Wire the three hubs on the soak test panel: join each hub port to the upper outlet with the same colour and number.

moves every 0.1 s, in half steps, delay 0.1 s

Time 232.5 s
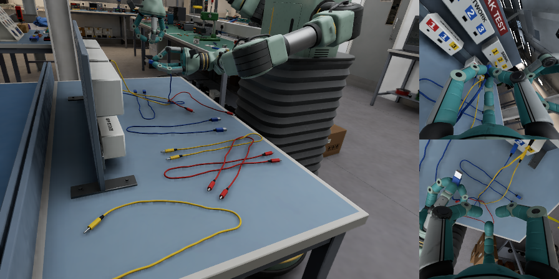C527 R450536506492600498461499592026t500479633i518511632m482510633e479471573 L458549485403502475497400503007t500507646i512494646m488492647e533531435

R570504604509406495500 L504482421506486476500
R574504606509400495500 L500480393506482470500e528446434
R574504606507400494500 L484486386506484470500e526434439
R571506603508402492500 L466498396503486477500e520440454
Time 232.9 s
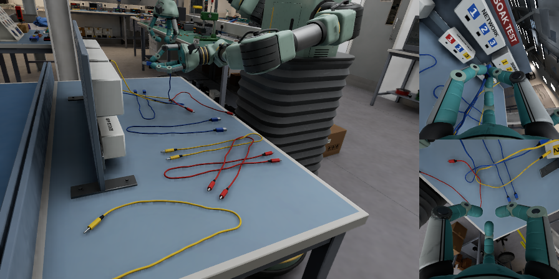C527 R462537524495600498418497557026t500479633i518511632m482510633e481469590 L458547471407517467483402499007t500507646i512494646m488492647e536526427

R564504593505414493500 L449510421504492486500e507454479
R554504578505428493500 L441516444
R539502556502448494500 L442516462
R526500535502466496500 L448514473
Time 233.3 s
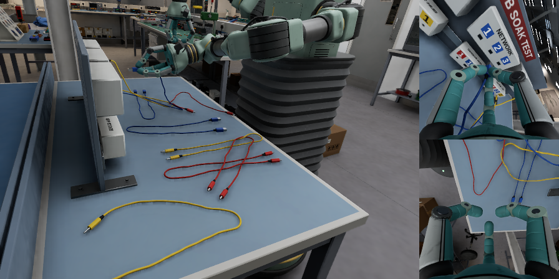C527 R472539540499600499400499509026t500479633i518511632m482510633e485470607 L449549457410525463475403496007t500507646i512494646m488492647e538518421

R515498515501482498500 L465512481
R509498504 L477506488
L492502492
hold
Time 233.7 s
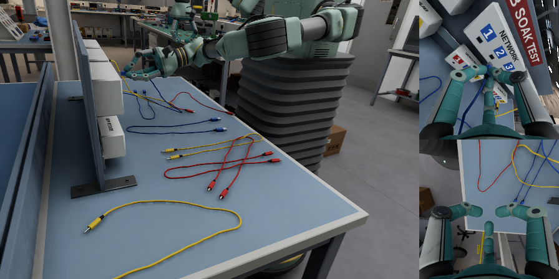C527 R475539543500600499400500498026t500479633i518511632m482510633e487470612 L442551454410525463475403496007t500507646i512494646m488492647e537517422

Lt500491495i479506487m521509487
hold
hold
hold
